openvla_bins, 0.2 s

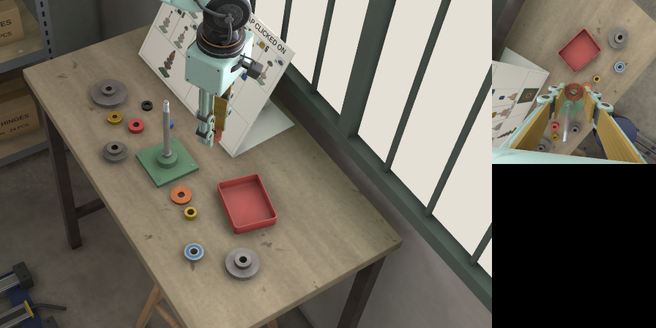R -70 -76 1562, -10 62 78, -49 65 -58, 41. Camera 1379, 7 -62 -78

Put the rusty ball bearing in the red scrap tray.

148 156 140 129 119 116 45
